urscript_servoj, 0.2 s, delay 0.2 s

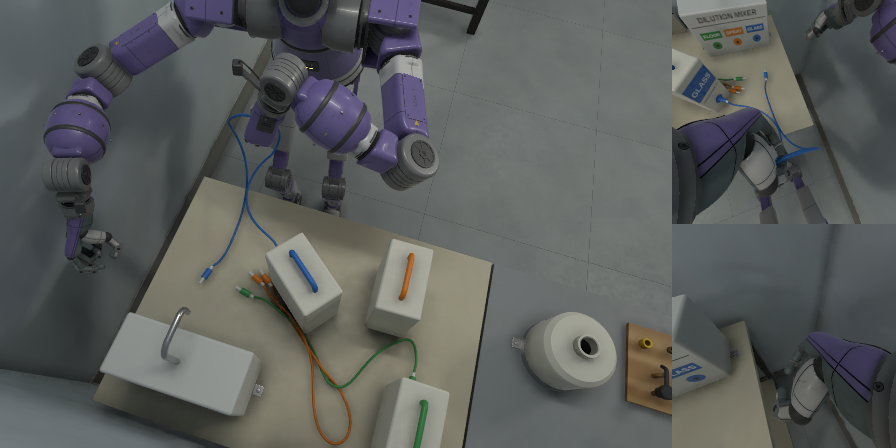R joints 76 57 -41 83 64 -64 75, 621 -342 881, 16 60 -79, 69 -64 -34, 12, tips 17 28 106, 17 66 108, 6 44 74, -10 40 66. L joints 108 18 -62 126 92 -97 113, 287 -79 1033, -63 -33 -71, -77 11 63, 0, tips 17 -41 107, 19 -50 108, 7 -45 63, -10 -43 55. Torso joints 392. Base. Camera 864 159 1840, -41 -2 -91, -16 99 5
servoj([1.3200, 0.9958, -0.7175, 1.4444, 1.1088, -1.1095, 1.3003]) # right
rq_move(223) # right
set_thumb([0.017, 0.028, 0.106]) # right
set_index([0.017, 0.066, 0.108]) # right
set_middle([0.006, 0.044, 0.074]) # right
set_ring([-0.010, 0.040, 0.066]) # right
servoj([1.8767, 0.3209, -1.0901, 2.2076, 1.6054, -1.6849, 1.9638]) # left
rq_move(255) # left
set_thumb([0.017, -0.041, 0.107]) # left
set_index([0.019, -0.050, 0.108]) # left
set_middle([0.007, -0.045, 0.063]) # left
set_ring([-0.010, -0.043, 0.055]) # left
set_torso([0.392])
set_base([0.000, 0.000, 0.0000])

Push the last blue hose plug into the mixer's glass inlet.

rq_move(222) # right
servoj([1.7429, 0.4707, -1.1623, 2.2779, 1.5753, -1.6822, 1.8967]) # left
rq_move(254) # left
set_thumb([0.019, -0.049, 0.102]) # left
set_index([0.021, -0.043, 0.103]) # left
set_middle([0.007, -0.044, 0.063]) # left
set_ring([-0.010, -0.042, 0.056]) # left
